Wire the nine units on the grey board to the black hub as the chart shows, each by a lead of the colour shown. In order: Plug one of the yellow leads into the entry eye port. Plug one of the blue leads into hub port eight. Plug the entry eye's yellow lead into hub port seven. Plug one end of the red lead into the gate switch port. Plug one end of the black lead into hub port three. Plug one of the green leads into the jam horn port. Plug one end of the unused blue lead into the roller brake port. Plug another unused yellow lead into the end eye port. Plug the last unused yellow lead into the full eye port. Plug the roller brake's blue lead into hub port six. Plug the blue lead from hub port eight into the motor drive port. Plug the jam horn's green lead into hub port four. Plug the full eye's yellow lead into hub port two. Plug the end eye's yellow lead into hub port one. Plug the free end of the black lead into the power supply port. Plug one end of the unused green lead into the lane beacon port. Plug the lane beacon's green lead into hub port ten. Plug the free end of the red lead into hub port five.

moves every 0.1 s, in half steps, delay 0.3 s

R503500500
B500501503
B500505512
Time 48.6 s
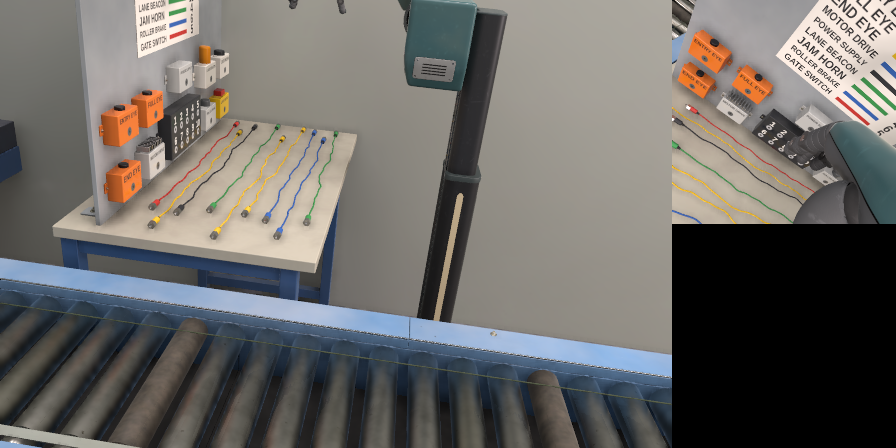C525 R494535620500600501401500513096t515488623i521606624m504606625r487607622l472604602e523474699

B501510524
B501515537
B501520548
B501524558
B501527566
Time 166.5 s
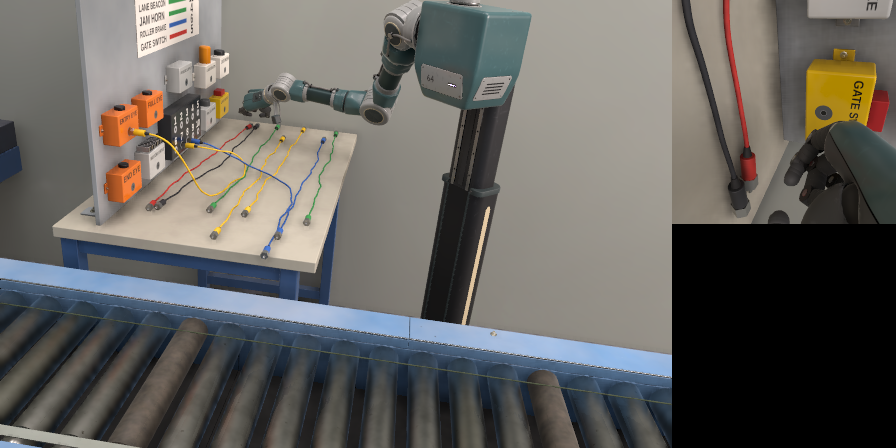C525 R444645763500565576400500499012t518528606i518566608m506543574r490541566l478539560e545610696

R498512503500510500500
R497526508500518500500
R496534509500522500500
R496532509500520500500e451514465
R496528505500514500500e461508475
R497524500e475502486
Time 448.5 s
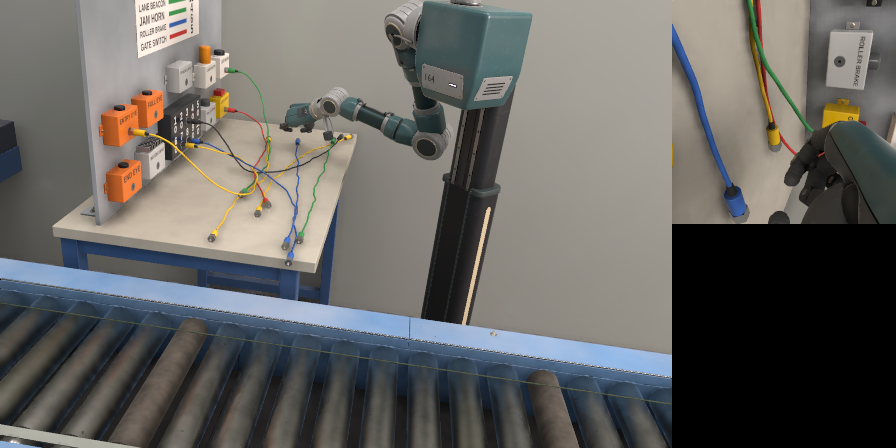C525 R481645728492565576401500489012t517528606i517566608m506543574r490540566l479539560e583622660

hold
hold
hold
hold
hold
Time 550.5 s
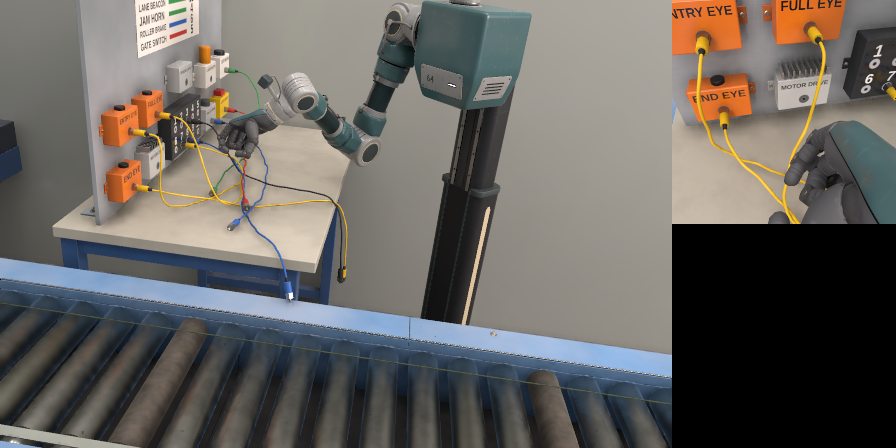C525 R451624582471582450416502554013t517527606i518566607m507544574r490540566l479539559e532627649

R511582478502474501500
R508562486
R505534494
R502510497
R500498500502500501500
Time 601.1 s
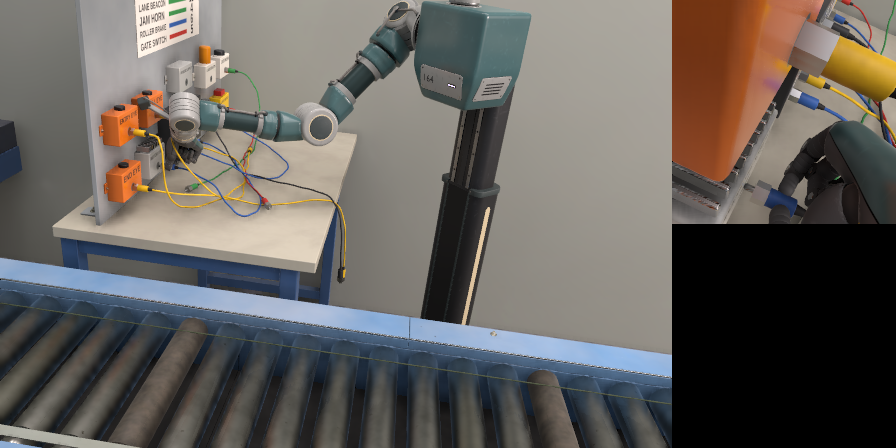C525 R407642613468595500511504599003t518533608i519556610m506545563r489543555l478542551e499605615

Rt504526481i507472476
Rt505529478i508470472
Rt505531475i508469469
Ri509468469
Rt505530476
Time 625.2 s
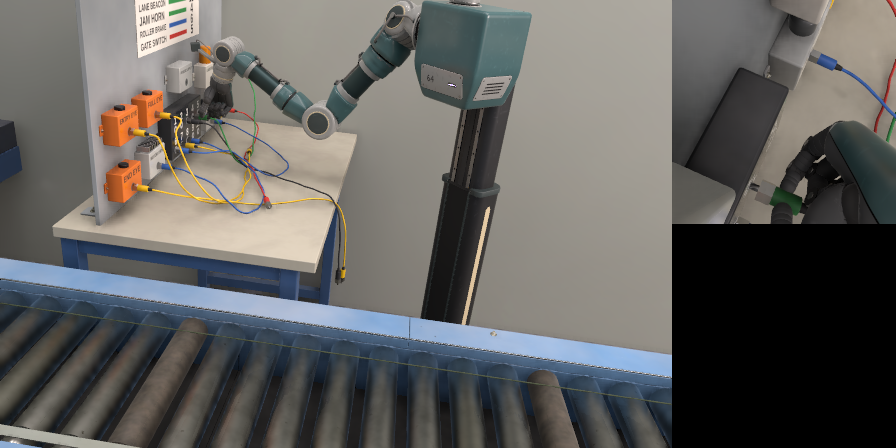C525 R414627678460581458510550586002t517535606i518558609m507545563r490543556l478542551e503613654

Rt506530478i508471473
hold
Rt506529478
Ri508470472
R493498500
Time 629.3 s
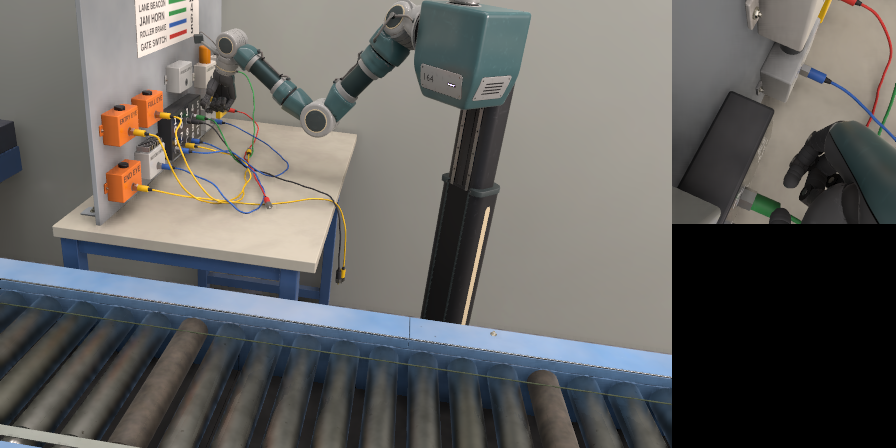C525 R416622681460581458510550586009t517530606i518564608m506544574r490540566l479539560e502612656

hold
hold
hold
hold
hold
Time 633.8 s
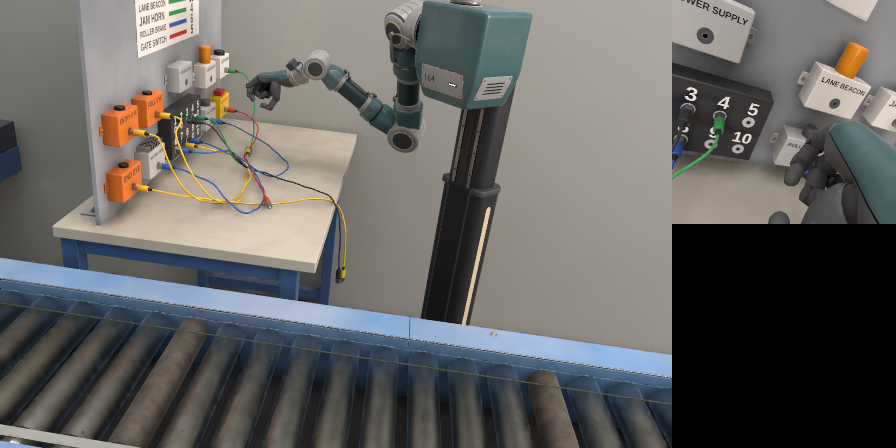C525 R453616686457590496419463545013t517527606i518566608m506544574r490540566l479539560e568621676

R493528502534490491500
R492526501536490489500
R490526500536492489500e485504496
R490526500535492487500e482506494
R490526500534492485500
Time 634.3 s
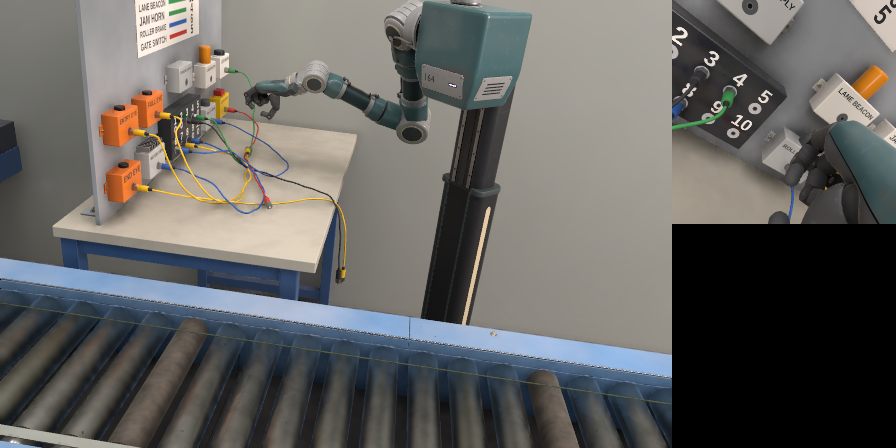C525 R452623689461590521413457523013t517527606i518566608m506544574r490540566l479539560e570617682

R492526501533492483500
R493526500532492481500
R491526498530490480500
R491524498530490480500
R494524498531490479500
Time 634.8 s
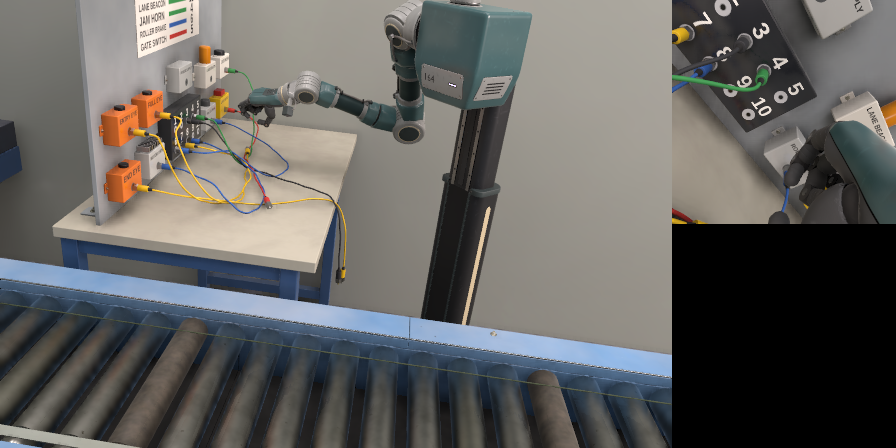C525 R449630691470584546407464504013t517527606i518566608m506544574r490540566l479539560e566618683

R497524498530490477500
R497524498528490476500
R498524499525490477500
R498526499523490477500
R500534500515492484500
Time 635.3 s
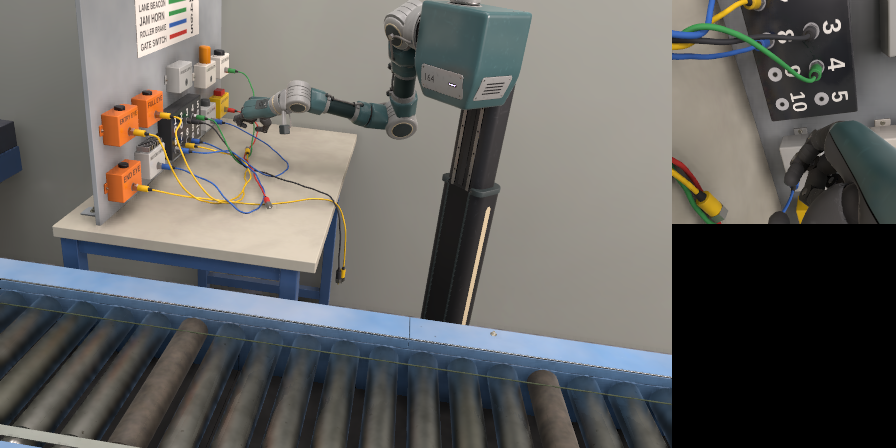C525 R448636691480573566402484488013t517527606i518566608m506544574r490540566l479539560e559616688

R502540501506496492500e495498504
R503528500501500498500e500500503
Re499498502
hold
R503498500500500500500
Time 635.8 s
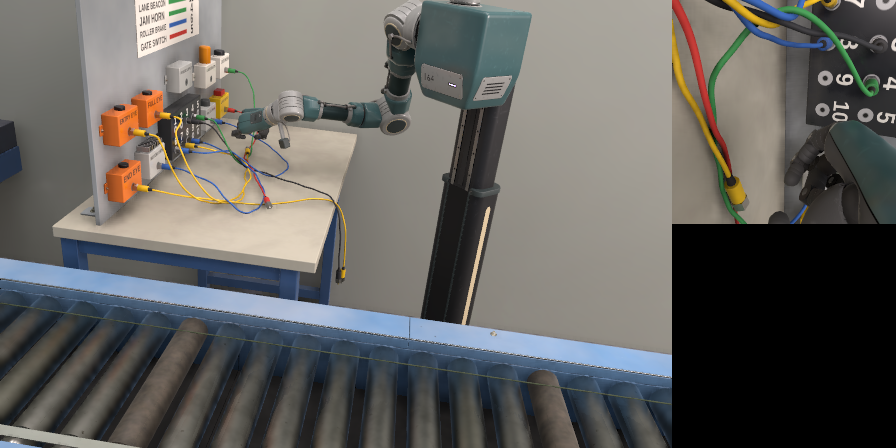C525 R447644692486565574402500481013t517527606i518566608m506544574r490540566l479539560e556615690

R499504502
R482528511500506500500
R467552520500512500500
R473556515
R491542506
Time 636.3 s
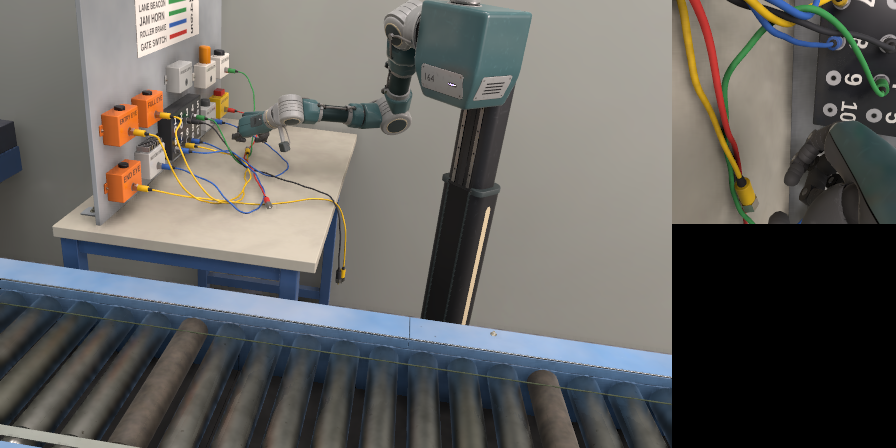C525 R447646693486565575402500482013t517527606i518566608m506544574r490540566l479539560e554615689

R501522498
hold
hold
hold
hold
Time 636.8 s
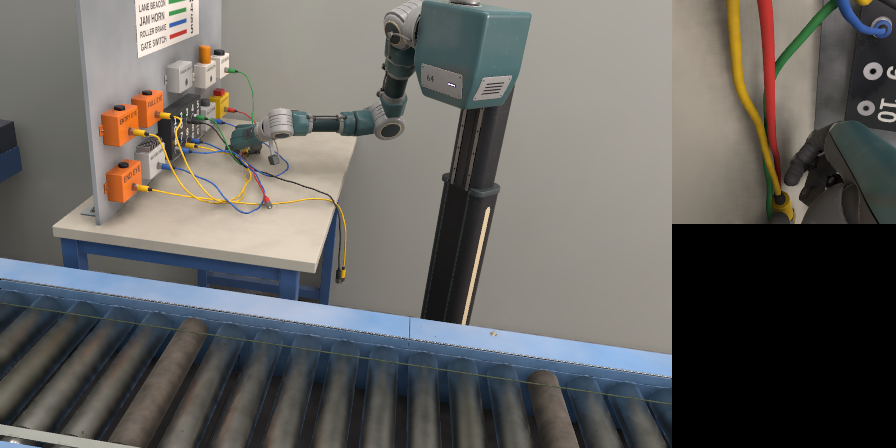C525 R443656695490565575401500487013t517527606i518566608m506544574r490540566l479539560e551617685

Rt501501501
hold
Rt501504500i500495500
R498500496t501500500
R496500495i501495500
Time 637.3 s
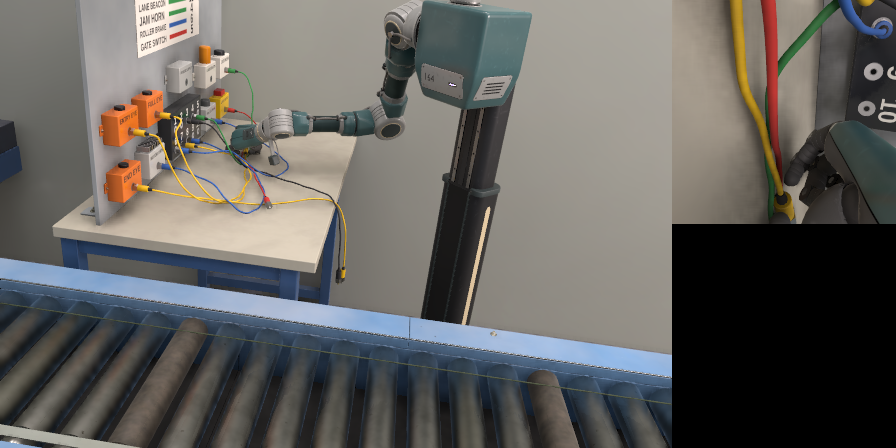C525 R443656695490565575401500487013t517527606i518566608m506544574r490540566l479539560e551617685

R496498495i501495500
Rt501500500i501495500
Ri500495500
Ri500495500
Ri500495500
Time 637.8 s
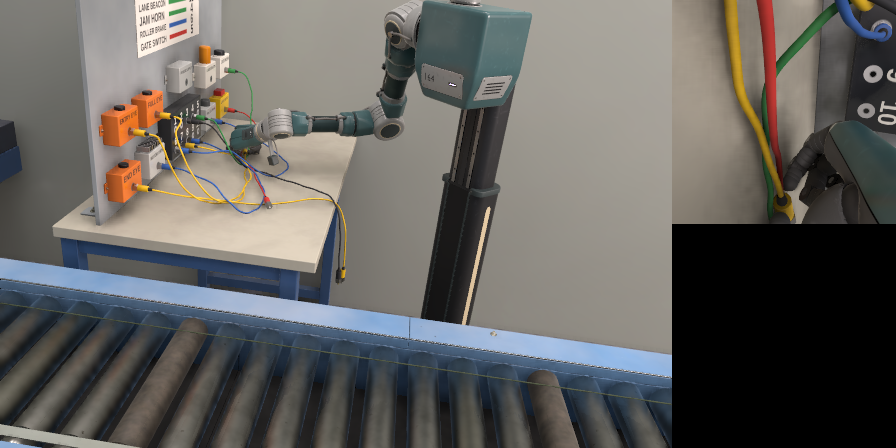C525 R442656695490565575401500487009t517527607i519559608m506544574r490540566l479539560e551618685

Ri501495499
Rt501505499i501496498m500500499l500500499
Rt501510497i502493495m500500497r500500497l500500497
Rt501514494i502489492l501500497
Rt501513493i502487491m500500497r500500497
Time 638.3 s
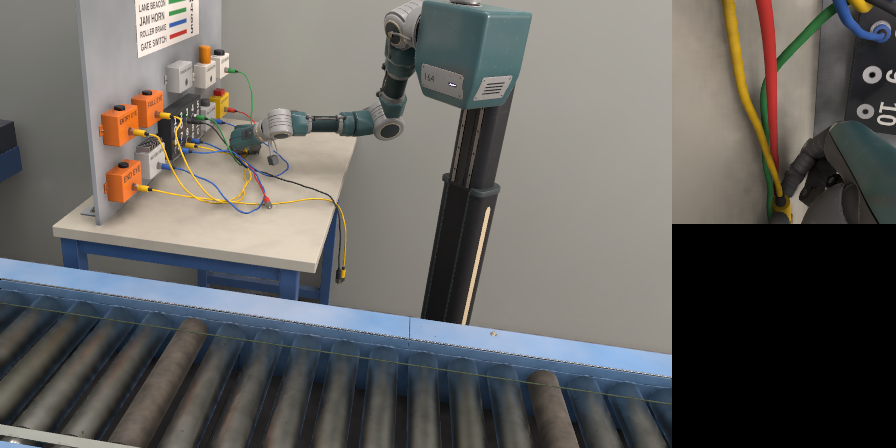C525 R442656695490565575401500487007t517527607i519554609m506544574r490540566l479539560e550618685

Rt502513493i502485491m500500497r500500497l501501497
Rm500500497
R498502499m500500497r500500497
Rt502513492m500500497r500500497l500500498
hold
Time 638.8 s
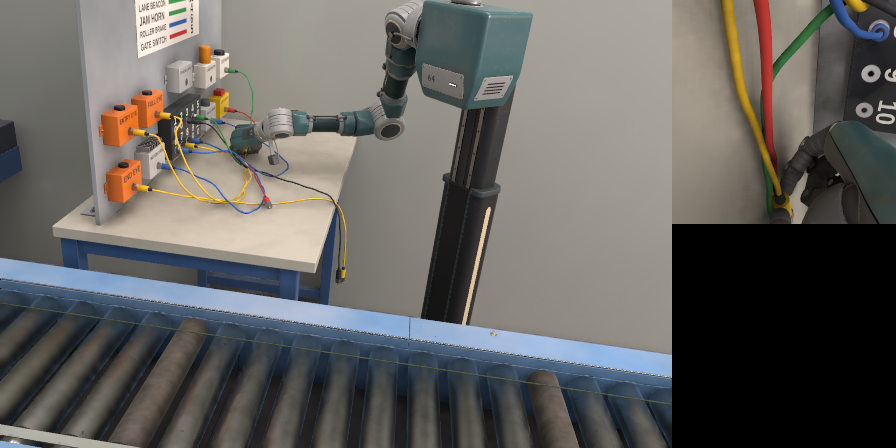C525 R442656695490565575401500487004t517531608i519555609m506544570r491540562l479540555e551618685

Rm500500497r499501497l500500498
hold
hold
Rt502513492m500501498r500501499l500501499
hold
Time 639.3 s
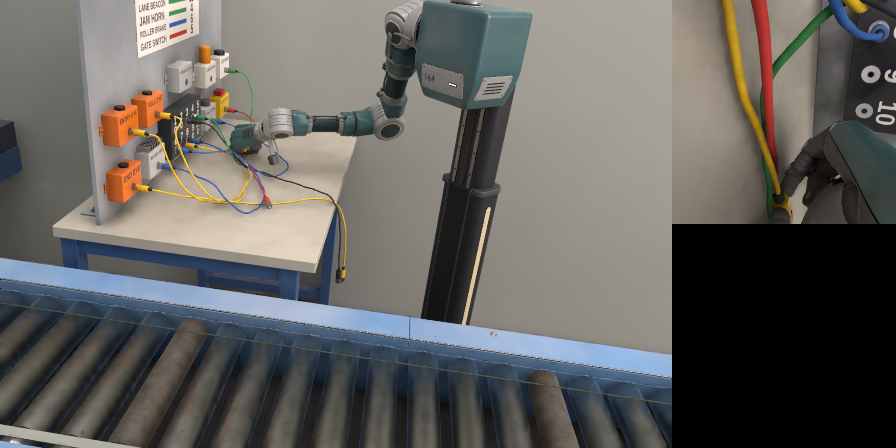C525 R442656695490565575401500487004t517531608i518556610m507544565r490540558l479540553e551618685

hold
Rr500502499l500501499
hold
hold
hold
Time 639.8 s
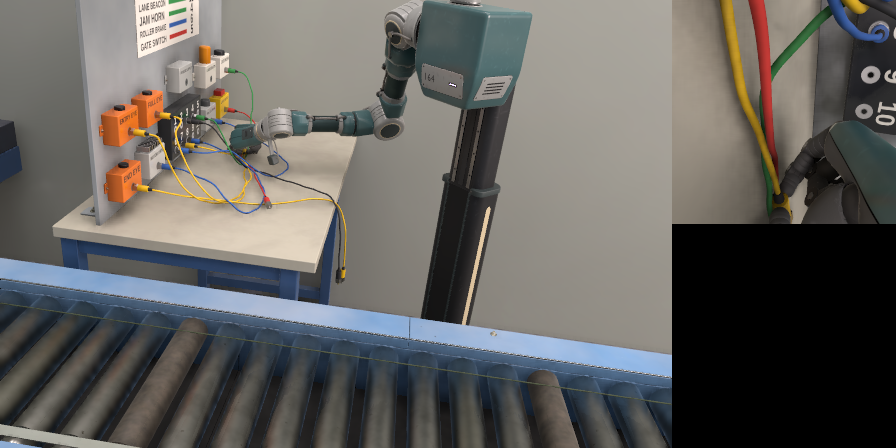C525 R442656695490565575401500487004t517531608i518556610m507545563r490542556l478541551e550618685

hold
hold
hold
hold
hold
hold
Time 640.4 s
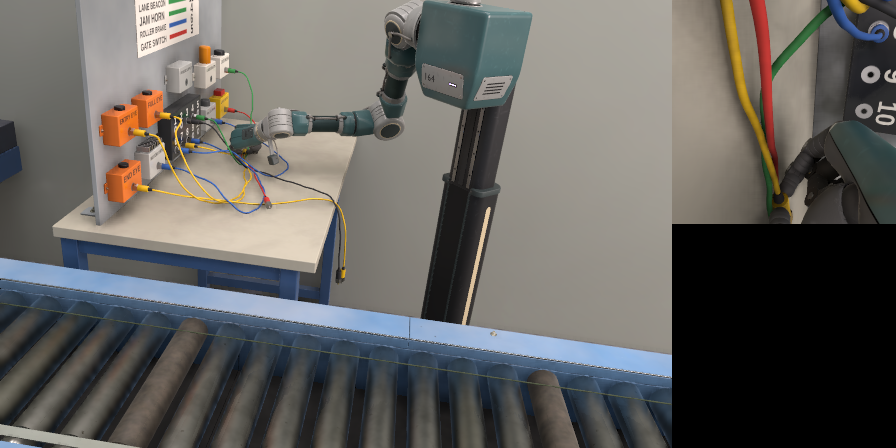C525 R442656695490565575401500487004t517531608i518556610m507545563r490543556l478542551e551618685

hold
hold
hold
hold
hold
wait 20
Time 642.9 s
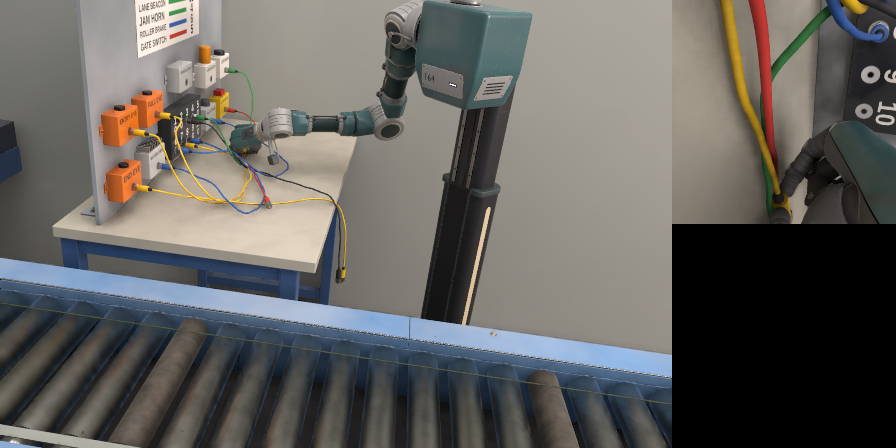C525 R442656695490565575401500487004t517531608i518556610m507545563r490543556l478542551e551618685

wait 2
R498498499
R497492498
R487490497
R482492497502502501500
R478498496
R479502494
R485506496
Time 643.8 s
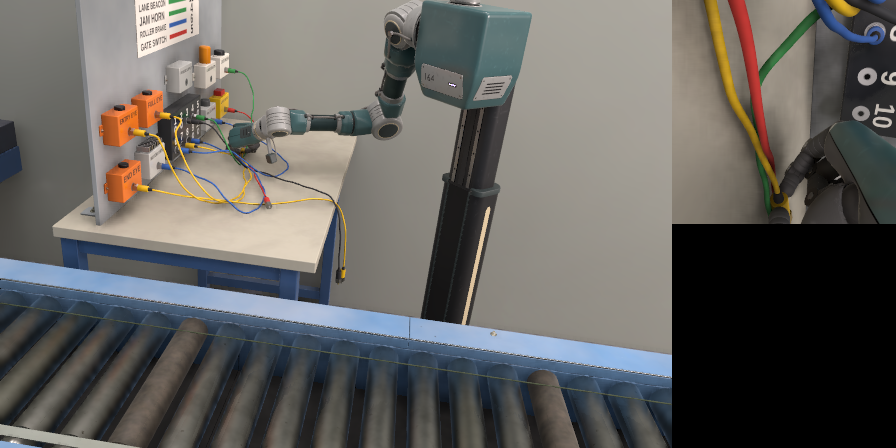C525 R440654694490565575401500487004t517531608i518556610m507545563r490543556l478542551e548618685

R492508497
hold
hold
hold
hold
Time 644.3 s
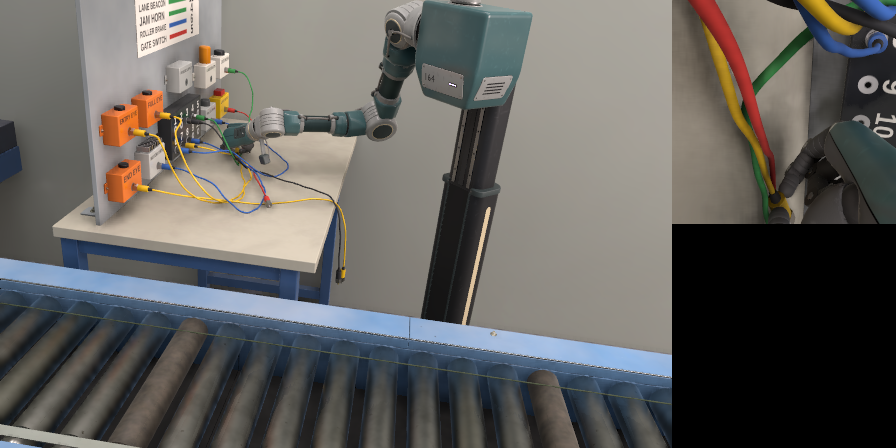C525 R436655694490565576401500488004t517531608i518555610m507545563r490543556l478542551e545618683

R500502500
R500500500t501509495i502491493m500500502r500499502l500499501
Rt500502497i500502497m500499506r500498506l501498505
R501500498t500496499i499510498m500498507l500499506
R502498497t500495500i499511499m500499509r500499508l501498507
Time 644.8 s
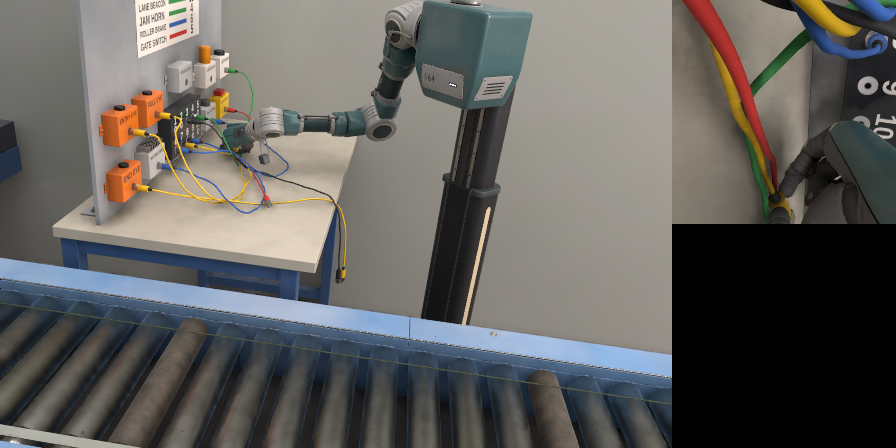C525 R436655694490565575401500487004t517531608i518555610m507545563r490543556l478542551e545618683

R502492497t500494501i499510500
R504482498t500498499i500504500r500499503
R503474500i500501500r500500501l500500501
R502468501t500501499i500499500
R500466500
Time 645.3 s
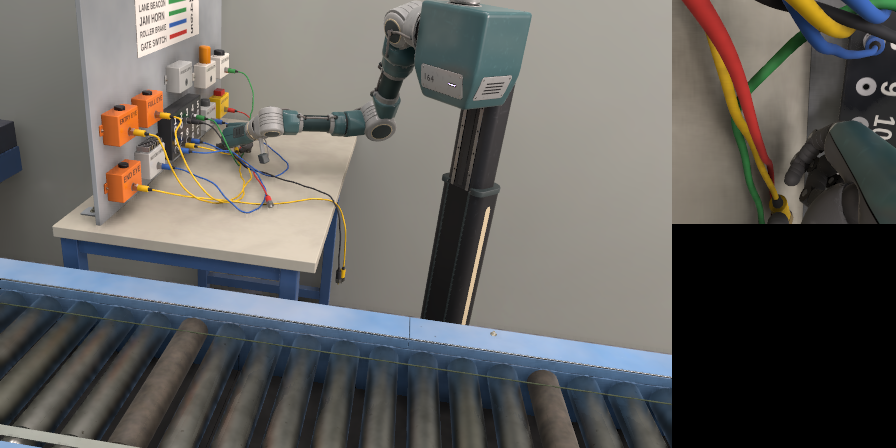C525 R436653694490565575401500487014t517526607i517568608m507543574r490540566l479539559e545618684

R503476500
hold
R503498500
hold
R500502500500498500500
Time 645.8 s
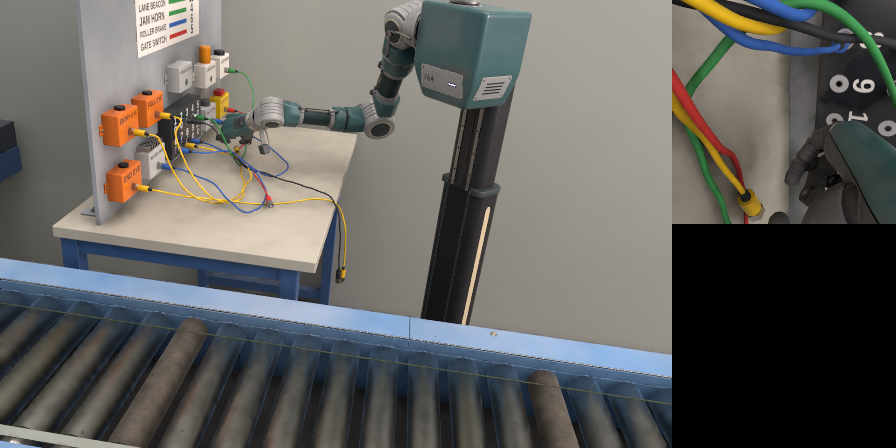C525 R436647694490565575401500487013t517527606i517567607m507543574r490540566l479539560e544617685

R502516504500486500500
R507532508500476500500
R507538508500480500500
R505534504
R501520498
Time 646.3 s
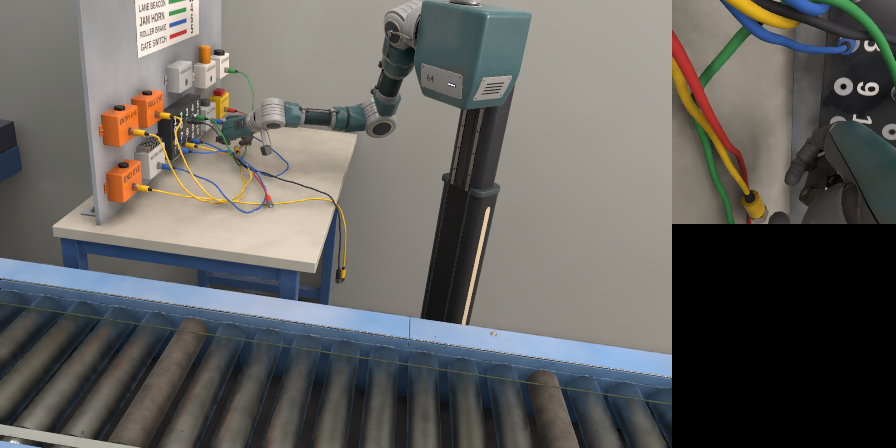C525 R436651695484565574402500479013t517527606i517567607m507543574r490540566l479539560e547616688

hold
hold
hold
hold
hold
